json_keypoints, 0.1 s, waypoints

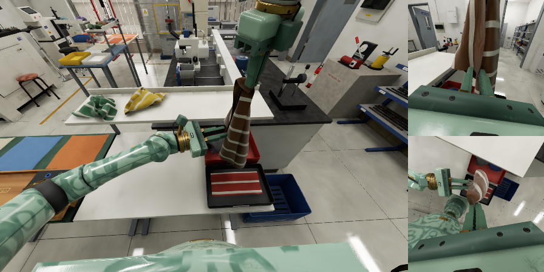R 405 -128 542, 10 1 -99, 57 -82 5, 2. L 427 -82 352, 28 -96 -5, -94 -27 -20, 15. Base. Head -3 48. Camera 112 -4 687, 67 -3 -74, -5 -100 0
{"right": {"points": [392.9, -128.9, 661.3, 399.0, -119.0, 541.3, 411.7, -137.5, 542.5]}, "left": {"points": [393.1, 33.4, 358.0, 410.6, -86.2, 348.4, 443.4, -76.9, 355.5]}, "base": [0.0, 0.0, 0.000], "head": [-0.051, 0.836]}

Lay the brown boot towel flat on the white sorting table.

{"right": {"points": [393.2, -128.6, 661.1, 399.7, -119.3, 541.1, 411.6, -136.6, 542.3]}, "left": {"points": [394.2, 31.5, 358.2, 413.3, -87.7, 348.8, 443.2, -79.2, 355.2]}, "base": [0.0, -0.2, 0.000], "head": [-0.054, 0.838]}
